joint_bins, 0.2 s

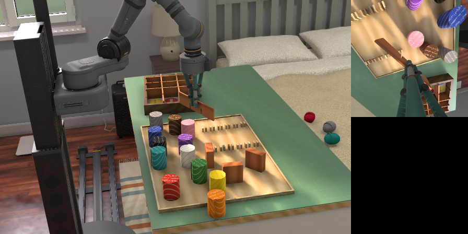R joints -26 59 24 114 -12 48 20, 483 -109 120, 1 0 -100, -92 -40 -1, 10. Torso joints 799. Base. Camera 157 -1715 861, 14 89 -44, 98 -18 -5

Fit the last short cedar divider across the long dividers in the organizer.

115 126 116 144 129 122 115 1 128 128 128 128
